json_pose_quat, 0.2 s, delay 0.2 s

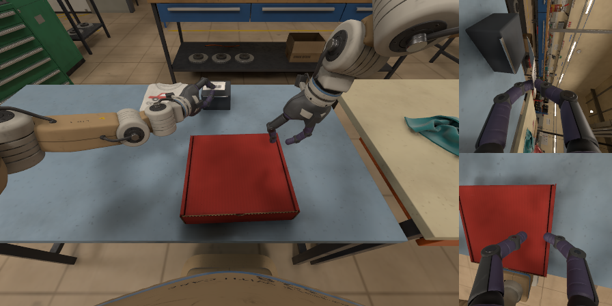R 413 -138 145, 13 21 -97, 4 -98 -20, 28, tips 0 -23 146, 0 21 147. L 648 60 146, 86 -48 -17, 19 -1 98, 0, tips 0 5 145, 0 -8 146. Base. Head 0 52. Camera 105 0 485, 61 0 -79, 0 -100 0
{"right": {"position": [0.413, -0.138, 0.145], "rotation": [0.103, -0.992, -0.013, -0.066], "gripper": 0.028, "thumb": [0.000, -0.023, 0.146], "index": [0.000, 0.021, 0.147]}, "left": {"position": [0.648, 0.060, 0.146], "rotation": [0.571, 0.643, 0.413, 0.301], "gripper": 0.000, "thumb": [0.000, 0.005, 0.145], "index": [0.000, -0.008, 0.146]}, "base": [0.000, 0.000, 0.000], "head": [-0.001, 0.907]}

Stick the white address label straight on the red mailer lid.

{"right": {"index": [0.000, 0.022, 0.147]}, "left": {"position": [0.621, 0.052, 0.171], "thumb": [0.000, -0.003, 0.142], "index": [0.000, 0.004, 0.140]}}
